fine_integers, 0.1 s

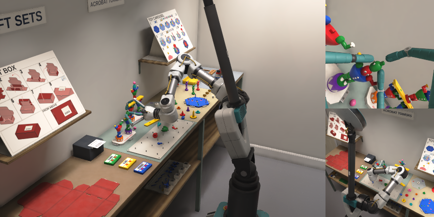R 720 1 134, 99 -1 -13, 6 -87 49, 28, tips 0 -20 168, 18 10 168, -17 12 166. Camera -228 1682 1002, 35 -84 -40, -92 -39 0
71957,76,13382,20715,5396,18069,2791,0,-1983,16753,1778,975,16788,-1696,1230,16619

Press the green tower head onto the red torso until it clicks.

71735,65,13353,20715,5378,18093,2825,0,-1988,16748,1740,957,16783,-1850,1157,16653
